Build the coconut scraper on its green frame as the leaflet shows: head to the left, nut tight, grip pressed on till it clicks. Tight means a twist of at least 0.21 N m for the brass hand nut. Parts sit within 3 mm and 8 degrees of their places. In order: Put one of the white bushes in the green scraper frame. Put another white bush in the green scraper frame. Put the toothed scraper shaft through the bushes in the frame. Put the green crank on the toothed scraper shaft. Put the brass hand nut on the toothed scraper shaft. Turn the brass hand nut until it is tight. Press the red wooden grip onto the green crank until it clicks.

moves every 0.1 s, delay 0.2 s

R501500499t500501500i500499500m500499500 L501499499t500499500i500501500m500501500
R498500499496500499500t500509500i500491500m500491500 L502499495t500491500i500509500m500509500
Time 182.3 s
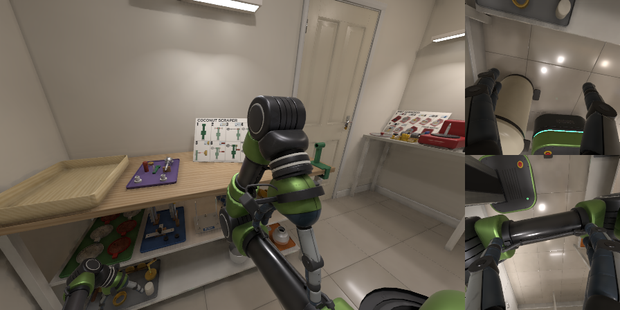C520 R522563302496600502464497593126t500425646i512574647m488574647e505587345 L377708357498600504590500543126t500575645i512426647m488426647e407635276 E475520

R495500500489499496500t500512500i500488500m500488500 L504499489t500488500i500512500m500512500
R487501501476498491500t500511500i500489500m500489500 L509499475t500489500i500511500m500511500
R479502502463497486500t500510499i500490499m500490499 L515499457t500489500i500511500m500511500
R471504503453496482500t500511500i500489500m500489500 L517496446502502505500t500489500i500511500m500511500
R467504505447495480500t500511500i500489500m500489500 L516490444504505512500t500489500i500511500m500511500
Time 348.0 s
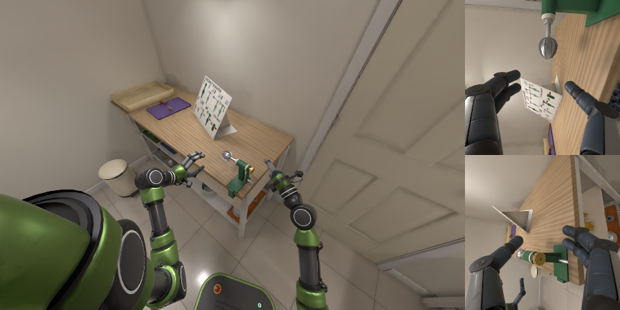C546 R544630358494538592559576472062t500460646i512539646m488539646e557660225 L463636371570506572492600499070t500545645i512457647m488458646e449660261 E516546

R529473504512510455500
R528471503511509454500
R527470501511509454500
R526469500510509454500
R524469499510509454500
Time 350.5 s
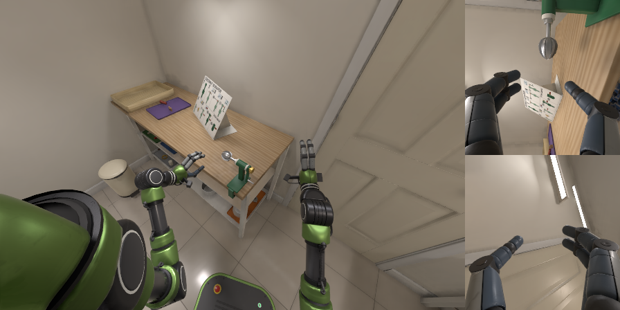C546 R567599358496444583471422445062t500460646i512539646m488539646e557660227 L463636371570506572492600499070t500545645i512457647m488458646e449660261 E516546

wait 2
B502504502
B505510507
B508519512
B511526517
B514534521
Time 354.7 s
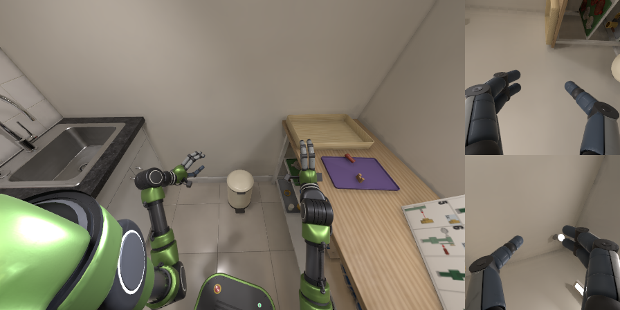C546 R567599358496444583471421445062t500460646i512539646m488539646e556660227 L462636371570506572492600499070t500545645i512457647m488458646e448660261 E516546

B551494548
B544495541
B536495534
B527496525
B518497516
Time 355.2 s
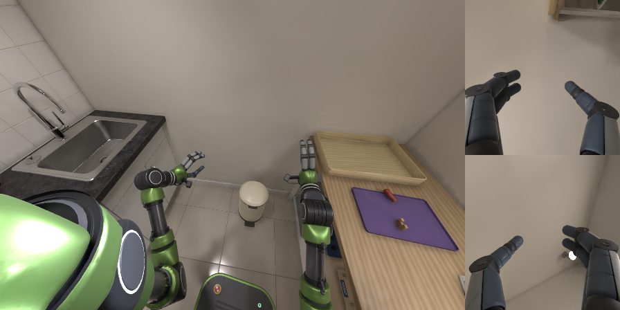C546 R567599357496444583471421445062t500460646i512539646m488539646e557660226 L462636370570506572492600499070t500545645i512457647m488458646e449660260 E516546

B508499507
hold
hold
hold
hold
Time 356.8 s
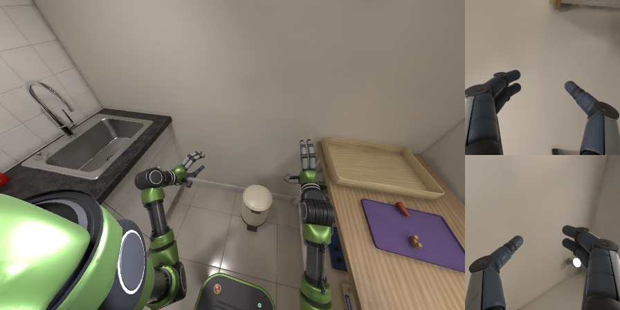C546 R568599358492448585469420448062t500460646i512539646m488539646e557660228 L462636371570506572492600499070t500545645i512457647m488458646e449660261 E516546

R550516499470481472500
R561521498469480471500
R570524497469480472500
R574525495470481473500
R576526494471482475500
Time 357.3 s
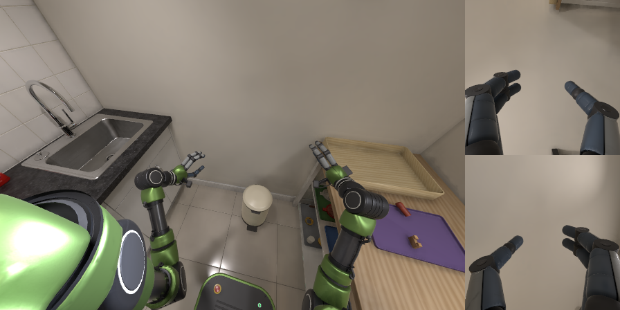C546 R587607359459492591448420470062t500460646i512539646m488539646e569656248 L462636371570506572492600499070t500545645i512457647m488458646e449660261 E516546

R577526493472482476500
R577525493472483477500
R577525492472483477500
R576525492472484477500
R575525491473483477500
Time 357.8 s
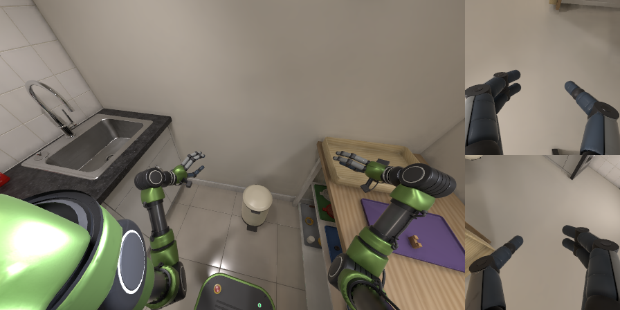C546 R617619356444542572428432484062t500460646i512539646m488539646e593642267 L462636371570506572492600499070t500545645i512457647m488458646e449660261 E516546

R574525491473483477500
R574526489472483477500
R573526489471482476500
R572527488471482475500
R571527487470480473500
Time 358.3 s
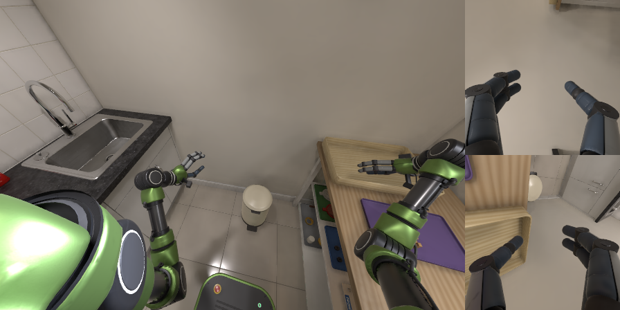C546 R648631352450579535414451487062t500460646i512539646m488539646e609624278 L462636371570506572492600499070t500545645i512457647m488458646e449660261 E516546

R570528486469479472500
R566528485468478471500
R560528484468478471500
R551529484469478472500
R542528484472479474500
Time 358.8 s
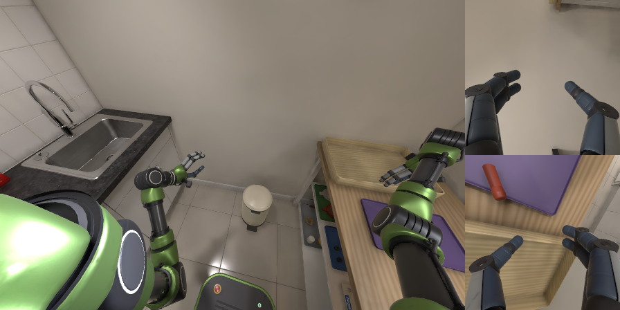C546 R679644344483597480406478474062t500460646i512539646m488539646e614607288 L462636371570506572492600499070t500545645i512457647m488458646e449660261 E516546

R528525487480484481500
R516521489
R506514494
hold
R500502499
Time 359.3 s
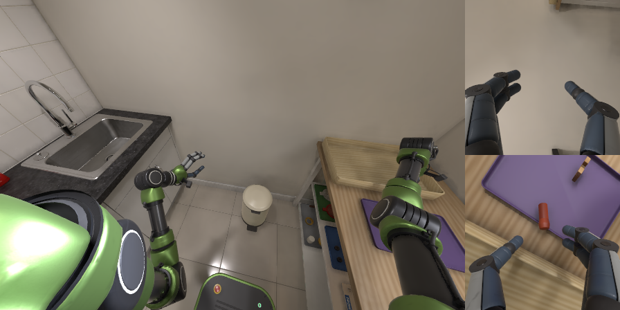C546 R690652339507591458408489462062t500460646i512539646m488539646e613606290 L462636371570506572492600499070t500545645i512457647m488458646e449660260 E516546

R499500499500500499500
hold
hold
R498508494t500505500i500495500m500495500
R496516489499501500500
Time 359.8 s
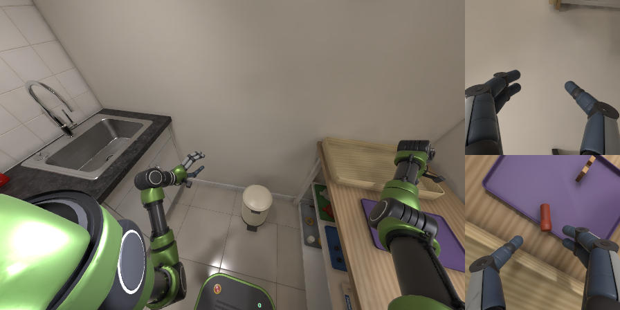C546 R690653339508591458408490462062t500460646i512539646m488539646e612606290 L462636371570506572492600499070t500545645i512457647m488458646e449660261 E516546

R497522486t500505500i500495500m500495500
R498522487t500505500i500495500m500495500
R499519489t500505500i500495500m500495500
R499517490t500505500i500495500m500495500
R500511493t500505500i500495500m500495500
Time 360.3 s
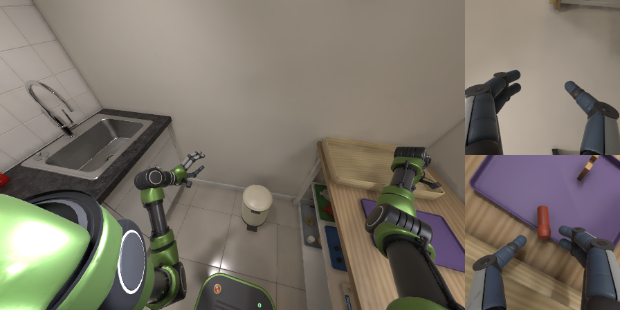C546 R689660335507590457408490463048t500467646i512532646m488532646e611612287 L462636371570506572492600499070t500545645i512457647m488458646e449660261 E516546

Rt500505500i500495500m500495500
Rt500505500i500495500m500495500
Rt500505500i500495500m500495500
Rt500505500i500496500m500496500
Rt500505500i500496500m500496500
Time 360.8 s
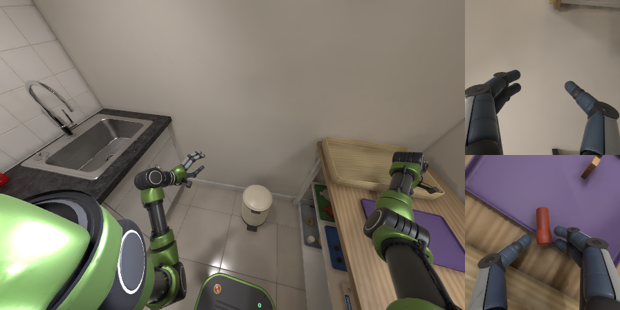C546 R690664333507590457408490463032t500475646i512524646m488525646e611613286 L462636371570506572492600499070t500545645i512457647m488458646e449660261 E516546

Rt500505500i500496500m500496500
Rt500505500i500496500m500496500
Rt500505500i500496500m500496500
Rt500505500i500496500m500496500
Rt500500499i500501500m500496500
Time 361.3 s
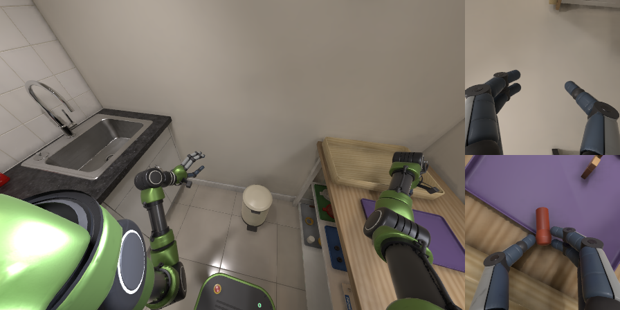C546 R690664333507590457408490463021t500482646i512520646m488520646e611614286 L462636371570506572492600499070t500545645i512457647m488458646e449660261 E516546

Rt500499500m500496500
R498494499t500506498i500496499m500498499
R498488499t500516495i500488497m500492497
R499478499t500517493i500488496m500491496
R499471499t500516493i500486495m500489496
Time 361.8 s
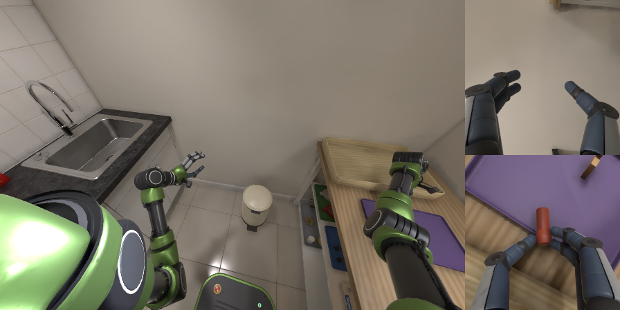C546 R689662333507590457408490463017t500484645i512520647m488517646e611614286 L462636371570506572492600499070t500545645i512457647m488458646e449660261 E516546

R499471499t500516492i500484494m500488495
R499476499t500515493
R499485499i500483494
Rt500514494
hold
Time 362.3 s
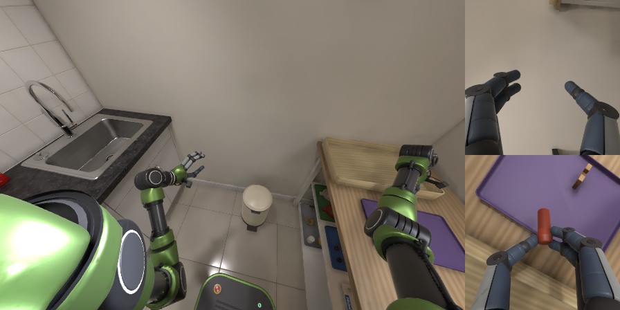C546 R689653333508590458408490463015t500486644i512520647m488516645e611613287 L462636371570506572492600499070t500545645i512457647m488458646e449660261 E516546

hold
hold
hold
hold
R498498499
hold
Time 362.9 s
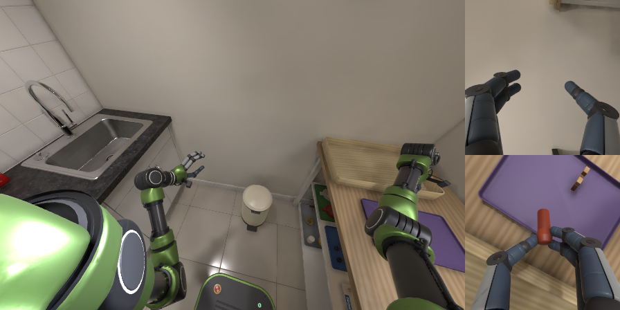C546 R689652333507590457408490463014t500486644i512519647m488516645e611612287 L462636371570506572492600499070t500545645i512457647m488458646e449660261 E516546

hold
R498499499
hold
hold
hold
R498493501
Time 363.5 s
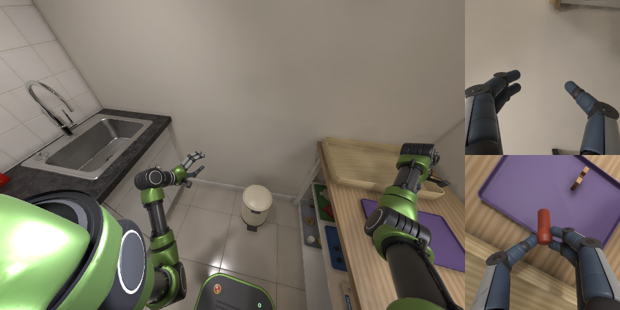C546 R689652333507590457408490463015t500486644i512520647m488516645e611613287 L462636371570506572492600499070t500545645i512457647m488458646e449660261 E516546

R495487504501501501500
R483481513510504506500
R468480523520508512500
R452479528528511517500
R440478527532512519500t500517493i500481492m500488496
R432476521533512520500t500519491i500479491m500486495
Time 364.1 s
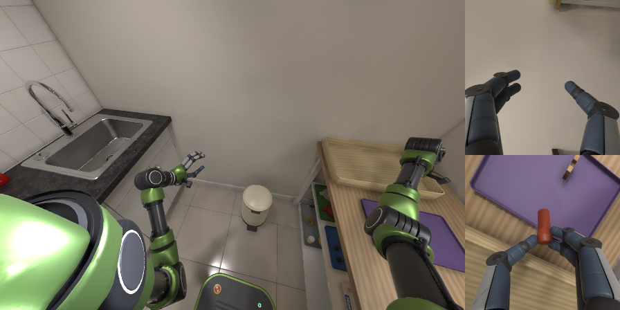C546 R678646341493597477406486468015t500486644i512520647m488516645e611613287 L462636371570506572492600499070t500545645i512457647m488458646e449660261 E516546

R427473514533512520500t500522490i500477490m500484494
R426470506532511519500
R426468499530510518500
R427465492529509517500
R428463487528509516500
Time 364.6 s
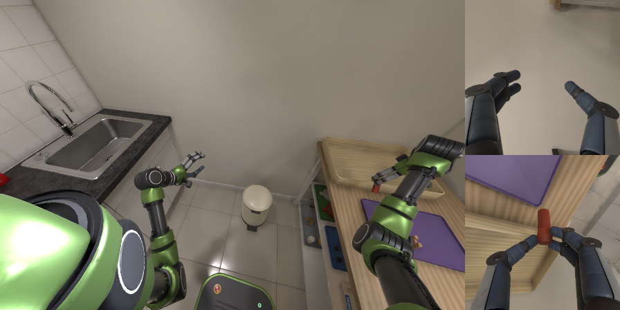C546 R652636347471594520406476474015t500486644i512519647m488515645e604628278 L462636371570506572492600499070t500545645i512457647m488458646e449660261 E516546

R431461481528509516500
R433461477528509516500
R438461474530508516500
R445464473530508516500
R460473477528507515500
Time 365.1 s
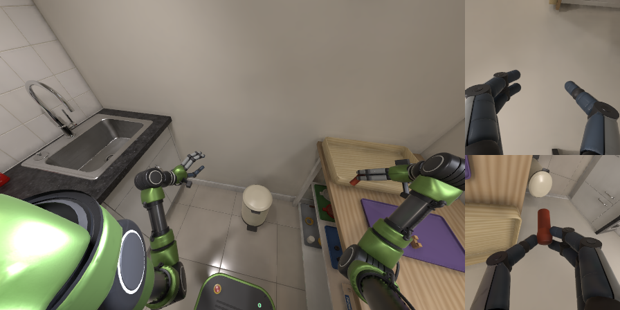C546 R625621341459571558409468475015t500486644i512519647m488515645e594643265 L462636371570506572492600499070t500545645i512457647m488458646e449660261 E516546

R474483484523505512500
R487491491515503509500
Rt500519492i500478491m500486495
Rt500514495i500482493m500490497
hold
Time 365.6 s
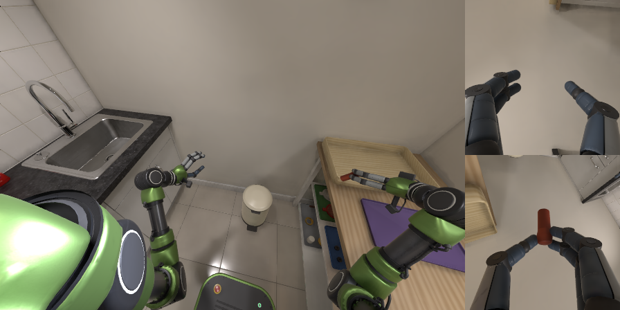C546 R614613336455545577412462471015t500486644i512519647m488515645e586651253 L462636371570506572492600499070t500545645i512457647m488458646e449660261 E516546

hold
Rt500515494
B499500497
B494502489
B488505476
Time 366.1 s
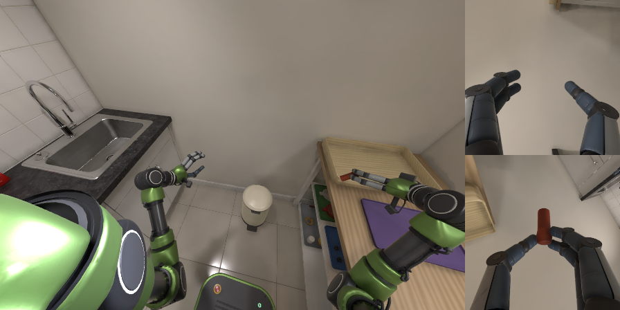C546 R614613336455544578413461471015t500485645i512519646m488515646e586651253 L462636371570506572492600499070t500545645i512457647m488458646e449660261 E516546

B481507463
B476509451
B471511441
B467514433
B464515427
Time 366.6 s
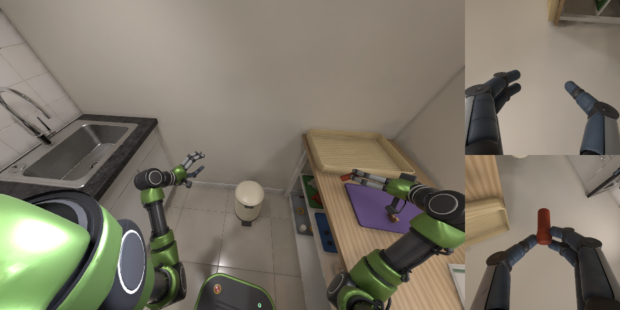C546 R614613336455544578413461471015t500485645i512519646m488515646e586651252 L462636370570506572492600500070t500545645i512457647m488458646e449660261 E516546

B463516423
B462516421
B462516421
B463515424
B465514429
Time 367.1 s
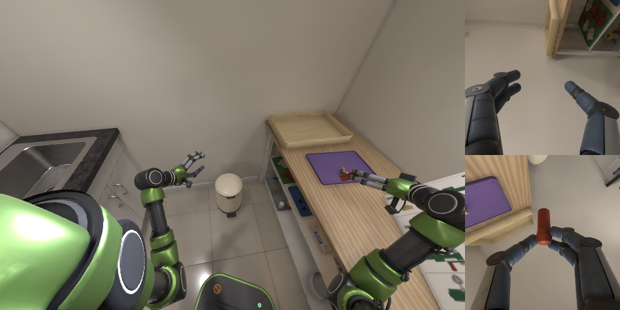C546 R614613336455544578413461471015t500485645i512519646m488515646e586651253 L462636371570506572492600499070t500545645i512457647m488458646e449660261 E516546

B468513436
B473511444
B479509455
B484506467
B490503481
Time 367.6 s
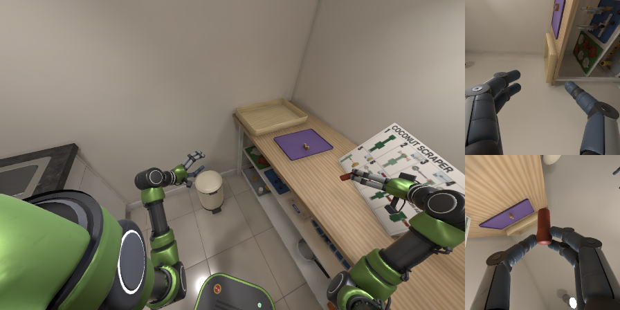C546 R614613336455543578413461470015t500485645i512519646m488515646e586651254 L463636371570506572492600500070t500545645i512457647m488458646e449660262 E516546

B496500491
B498493491
B495484482
B491473470
R504499494501500500500 B488463458
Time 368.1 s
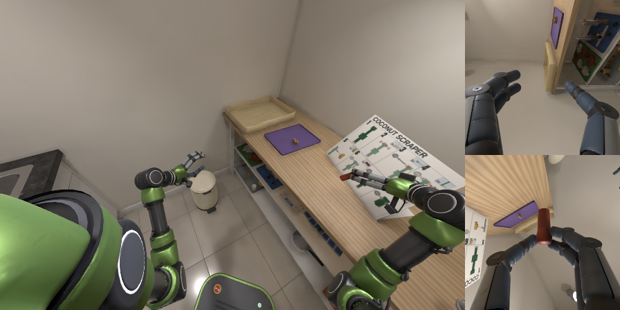C546 R615613336455544577412462471015t500485645i512519646m488515646e588651251 L463637371570506571493600499070t500545645i512457647m488458646e450660260 E516546

B484454448
R503500497 B481447440
B478442433
B477438428
B475436424
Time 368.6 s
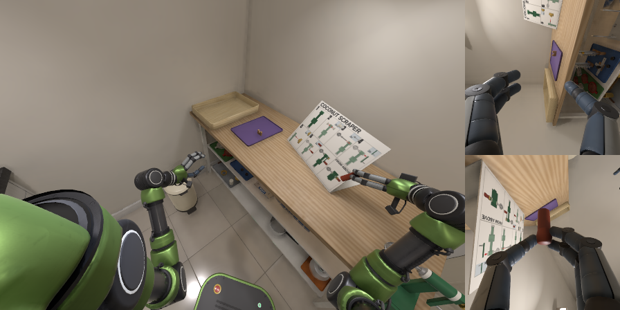C546 R614613335455544578412462471015t500485645i512519646m488515646e586651252 L462636370570506571492600499070t500545645i512457647m488458646e449660260 E516546

Ri500482492m500491497 B475435423
B475436424
B477438428
B479442433
B481449440
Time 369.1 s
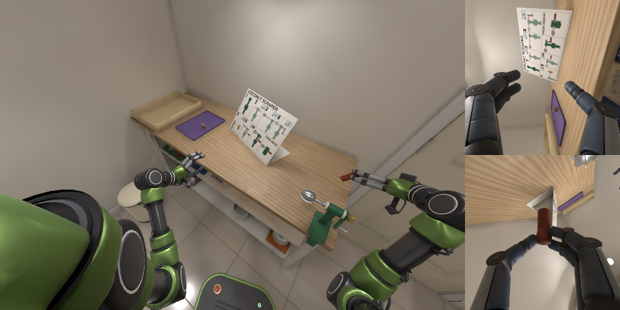C546 R614613336455543578413462470015t500485645i512519646m488515646e585651252 L462636371570506572492600499070t500545645i512457647m488458646e448660261 E516546

B484456448
B488465459
Rt500516494i500481492m500490497 B492474470
B495484482
hold
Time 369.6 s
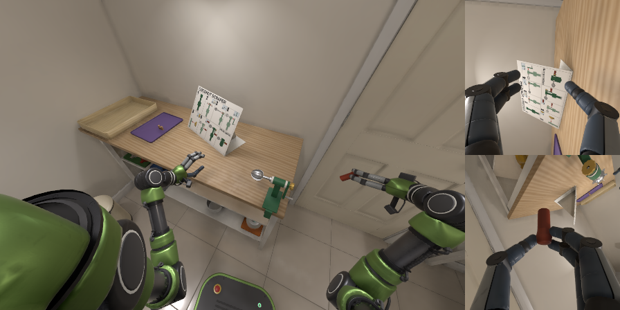C546 R614613336455543578413462470015t500485645i512519646m488515646e584651255 L462636371569506572492600500070t500545645i512457647m488458646e446660262 E516546

Rt500518493m500489496
hold
hold
hold
hold
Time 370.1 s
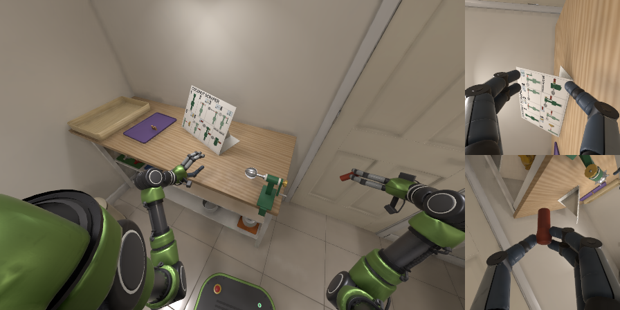C546 R615613336455544578412462470015t500485645i512519646m488515646e587651252 L463637371570506572492600499070t500545645i512457647m488458646e449660261 E516546

hold
hold
hold
R498494499
R495492498500501503500
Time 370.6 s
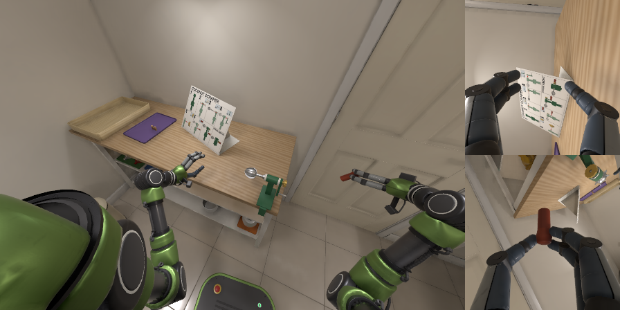C546 R614613336455544578412462470015t500485645i512519646m488515646e586651253 L462636371570506572492600499070t500545645i512457647m488458646e449660261 E516546

R485505495498505514500
R473526493496508527500
R463547491495511536500
R459560490495512539500
R458566490495512538500
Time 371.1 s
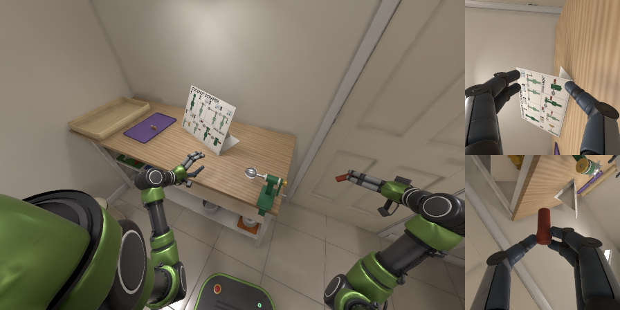C546 R606621334451533581425437480015t500485645i512519646m488515646e580654248 L462636371570506572492600499070t500545645i512457647m488458646e449660261 E516546

R457568491495511537500
R456568492494511537500
R455567492494512538500
R453563495494512539500
R453555498495512538500t500519492i500480491m500489495
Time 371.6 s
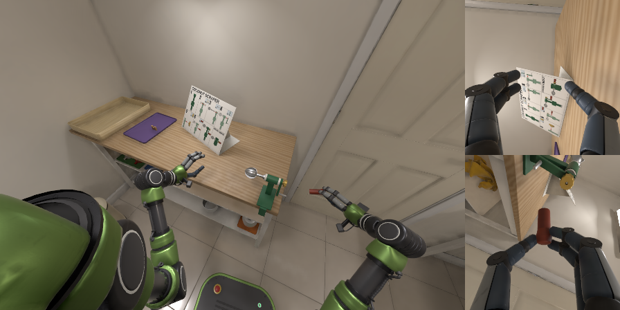C546 R588648332452513587465406495015t500485645i512519646m488515646e557660227 L462636371570506572492600499070t500545645i512457647m488458646e449660261 E516546

R460538501496509527500t500521490i500478490m500487494
R471521503t500522489i500477489m500486494
R483508502
R492502501500500502500t500517493i500481492m500491497
Rt500514494i500482492m500492497
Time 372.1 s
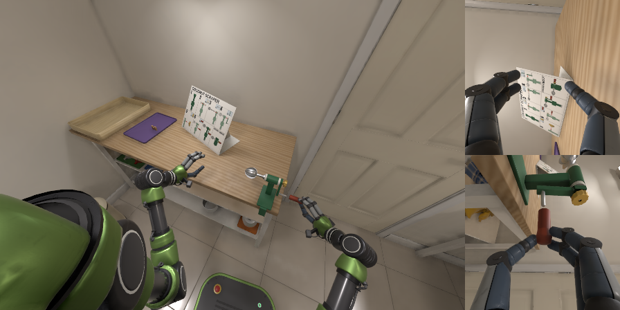C546 R576660333459504591493400501015t500485645i512519646m488514645e548659214 L463636371570506572492600499070t500545645i512457647m488458646e449660261 E516546

hold
Rt500515494
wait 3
R502500500
hold
hold
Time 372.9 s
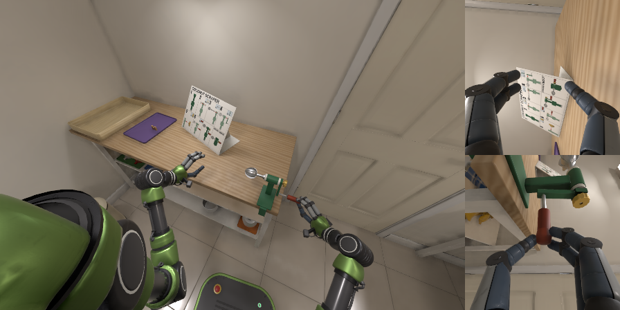C546 R575660333458503591494400501015t500484645i512518646m488514646e548658214 L462636371570506572492600499070t500545645i512457647m488458646e449660261 E516546

hold
hold
R498498500499500498500
R495496501498500496500
R493496502498500496500
R492497502
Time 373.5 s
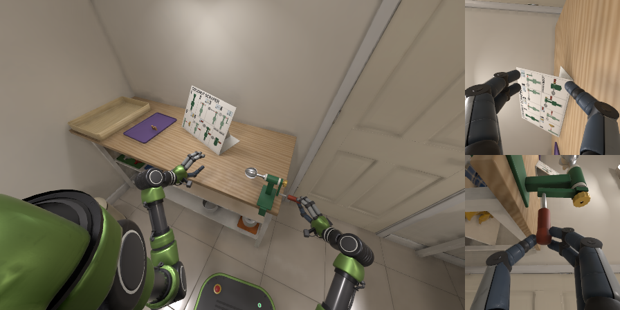C546 R575660333458505591493400502015t500484645i512518646m488514646e548659214 L462636371570506572492600499070t500545645i512457647m488458646e449660261 E516546

R494499501
hold
hold
hold
hold
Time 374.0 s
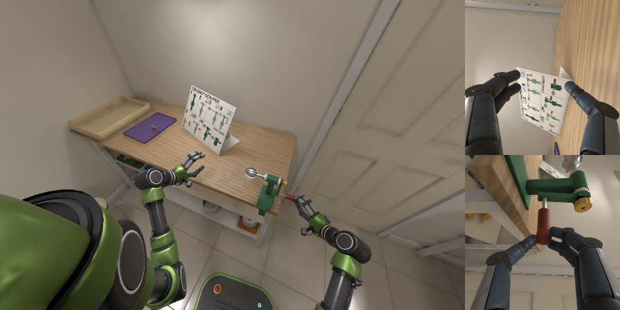C546 R573659334459507591490401503015t500484645i512518646m488514646e548658213 L462636371570506572492600499070t500545645i512457647m488458646e449660261 E516546

R493499502
R486499505500500499500
R481499507
R479500507499500499500
R482500506
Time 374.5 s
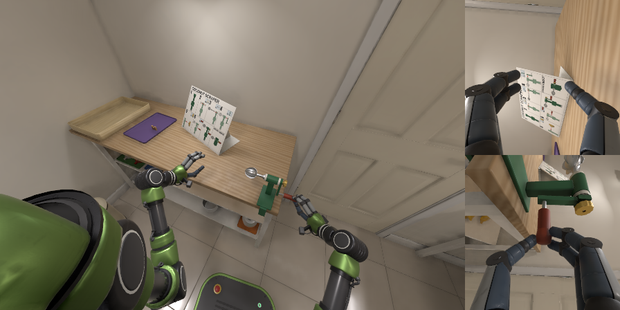C546 R570659335459507591490401503015t500484645i512518646m488514646e549658213 L462636371570506572492600499070t500545645i512457647m488458646e449660261 E516546

R486500505
R489500504
R490499503t500517493i500483493m500491497
R491498503t500520491i500482492m500491496
R493497502t500523490i500480492m500489496
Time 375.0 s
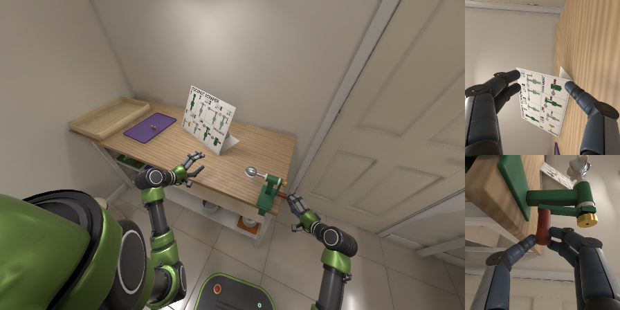C546 R564660337459508591489401504015t500483645i512517645m488513645e549658211 L462636371570506572492600499070t500545645i512457647m488458646e448660261 E516546

R498497500t500524489m500488496
R503497498m500489496
R506497499
R508497501
R508498503
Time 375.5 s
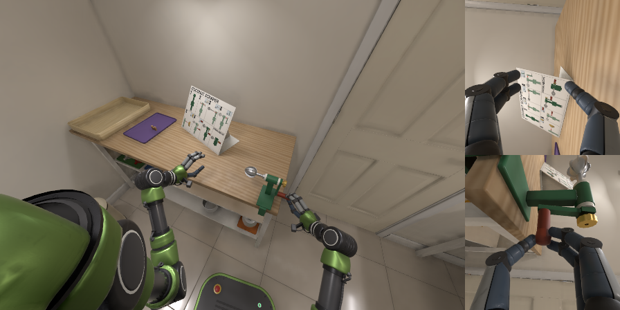C546 R565660337459508591489401504015t500484645i512517645m488513645e549658212 L462636371570506572492600499070t500545645i512457647m488458646e449660261 E516546

R508499503
R506499502t500518493i500483493m500492497
Rt500516494i500484494m500493498
hold
Rm500493497
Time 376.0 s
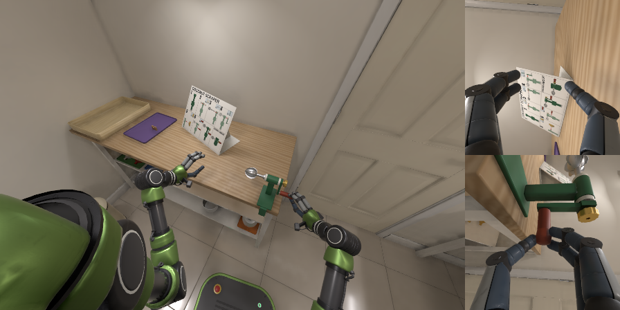C546 R568659338459508591489401504015t500484645i512518645m488514646e550659214 L462636371570506572492600499070t500545645i512457647m488458646e449660261 E516546

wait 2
R496500500
R491500502499501499500
R489500503
R488499503
R489499504t500518492m500492497
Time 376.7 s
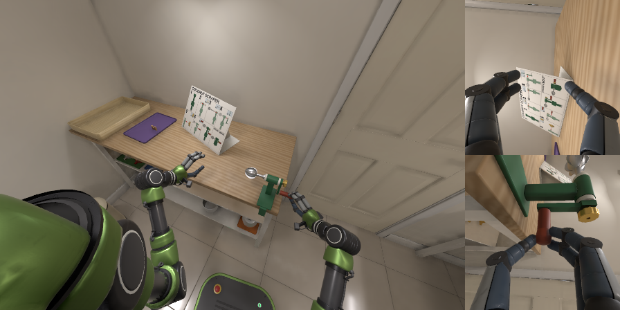C546 R567659339459509591489401505015t500484645i512518645m488514645e551659214 L462636371570506572492600499070t500545645i512457647m488458646e449660261 E516546

R488498504t500521491i500482493m500491497
R489497504501499500500t500524489i500481492m500489496
R491497503t500525488i500480492m500489496
R496497501t500526487i500483495m500486494
R500497499
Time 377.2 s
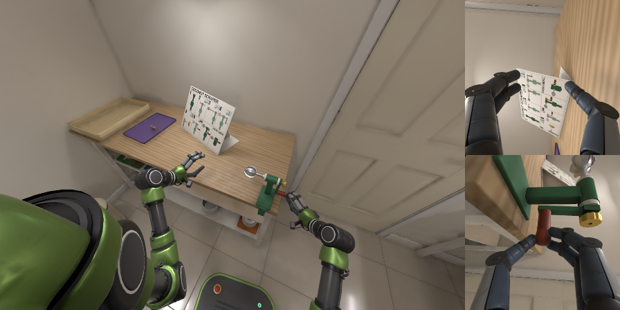C546 R564660340460509591489401505015t500483646i512517644m488513645e550659213 L462636371570506572492600499070t500545645i512457647m488458646e448660261 E516546

R504496498
R506496497
R507497498
R507498498i500481493
R506499498
